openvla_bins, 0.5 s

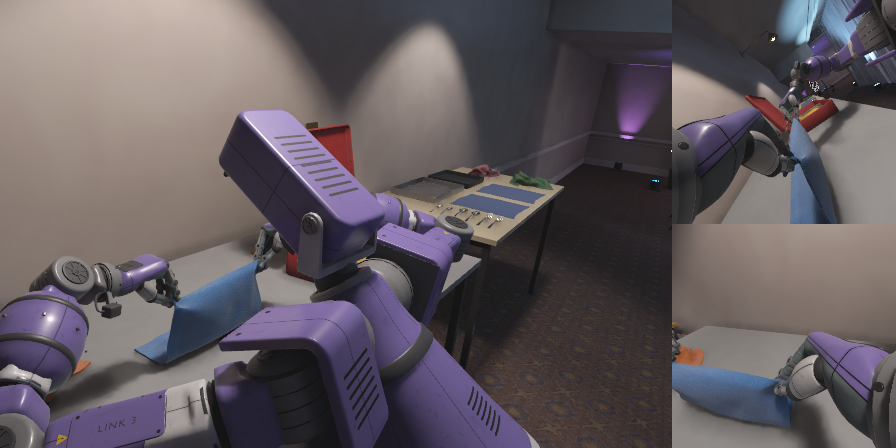R -181 91 1122, -47 87 -15, -79 -34 52, 0, tips 16 40 125, 21 52 126, 3 47 125, -13 47 121. L -323 144 922, 20 64 74, -44 74 -52, 0, tips 16 -40 125, 22 -53 126, 4 -49 126, -12 -47 122. Base. Camera 604, 9 -95 -31

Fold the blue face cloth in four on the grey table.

143 149 123 128 128 128 0 128 128 128 128 128 128 128 128 128 128 128 128 142 149 122 128 128 128 0 128 128 128 128 128 128 128 128 128 128 128 128 128 128 128
